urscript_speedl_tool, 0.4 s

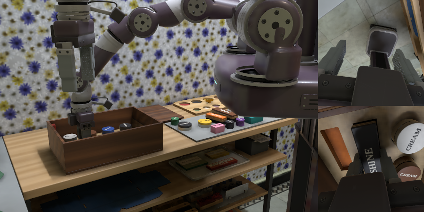R -256 442 1010, 0 100 1, -50 -1 86, 35. L -170 145 668, 0 100 0, 14 0 99, 94. Camera 484, 0 29 96, 100 1 0

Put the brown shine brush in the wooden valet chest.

speedl(in_tool([0.000, 0.000, 0.000, 0.00, -0.01, 0.00]), a=5) # right
rq_move(119) # right
speedl(in_tool([0.000, 0.000, 0.000, 0.00, 0.00, 0.00]), a=5) # left
rq_move(0) # left
